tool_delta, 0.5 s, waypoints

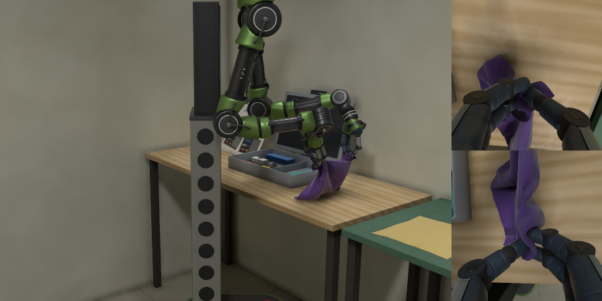R 356 541 2141, 23 90 36, 61 15 -78, 0, tips 0 -5 144, 12 7 145, -12 6 146. L 520 541 2263, 0 100 0, 60 0 -80, 0, tips 0 2 145, 12 -5 147, -12 -8 148. Base. Camera 712, 0 23 97, 100 0 0

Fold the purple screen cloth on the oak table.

R470597559474507494500t500524485i500483491m500478489 L498586580499500500500t500473482i500521488m500526486 B499500500
